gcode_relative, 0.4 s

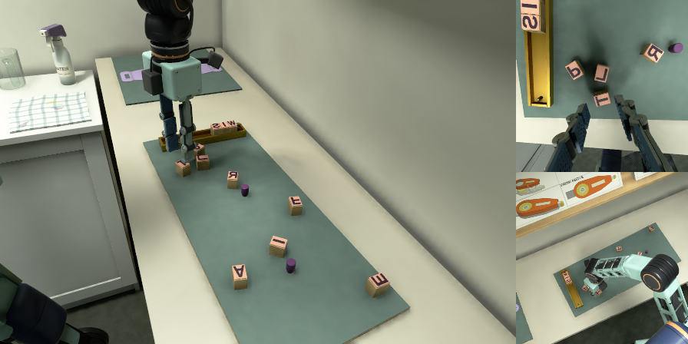R 366 290 76, 0 0 -100, 60 -80 0, 42. Base. Camera 432 -331 476, 12 79 -60, 99 -12 5

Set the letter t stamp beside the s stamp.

G91 G1 X-0.8 Y-2.4 Z-0.4
